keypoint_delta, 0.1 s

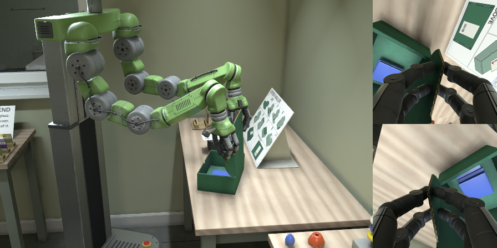R 149 633 1397, 24 97 2, -62 14 77, 0, tips 18 -11 147, 18 4 145, -18 10 147, -18 -6 146. L 231 632 1668, 18 97 -15, 94 -13 30, 4, tips 19 13 148, 18 -6 147, -18 -13 147, -18 6 147. Base. Camera 1599, -1 34 94, 100 2 0

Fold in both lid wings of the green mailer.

R494501511493502499504499505t500514493i500486493m500484492r500512493 L489502495490502503504498495t500487495i500513494m500513494r500492494 B500500500
